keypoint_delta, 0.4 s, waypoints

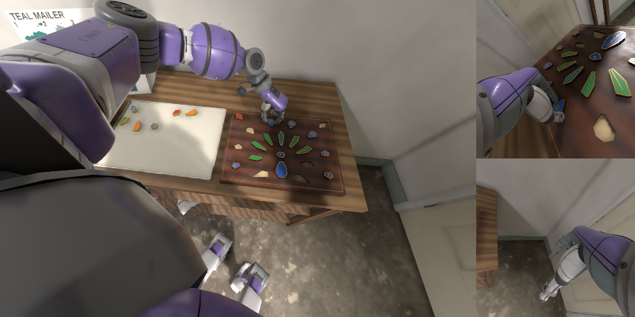R 478 176 -31, 0 100 0, 73 -1 68, 96, tips 15 -12 123, 21 106 124, 4 106 125, -13 107 122. L 128 470 418, 0 100 1, -95 0 30, 15, tips 14 -25 124, 15 -65 126, 7 -45 63, -10 -43 56. Base. Head 37 62. Camera 517, 0 88 47, 100 0 0

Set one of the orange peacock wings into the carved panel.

R500500500 L472480507487500506512500493t500508500i500489500m500500506r500501505 E499500
